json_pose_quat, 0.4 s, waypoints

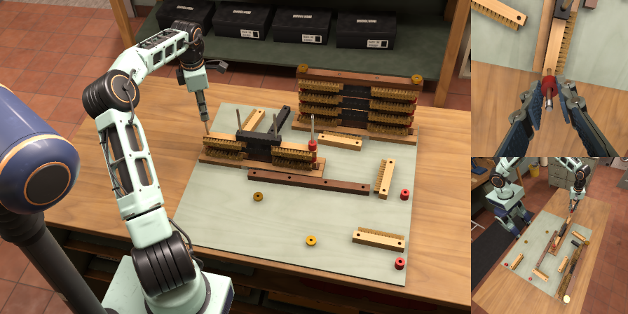R 616 137 1034, 0 0 -100, -89 -46 0, 21. Base. Camera -403 -382 2131, 60 26 -76, 27 -96 -11
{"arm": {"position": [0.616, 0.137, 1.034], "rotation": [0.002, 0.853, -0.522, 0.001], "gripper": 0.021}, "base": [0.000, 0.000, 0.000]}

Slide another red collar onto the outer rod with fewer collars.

{"arm": {"position": [0.617, 0.136, 0.972], "rotation": [0.001, 0.853, -0.521, -0.002], "gripper": 0.000}}
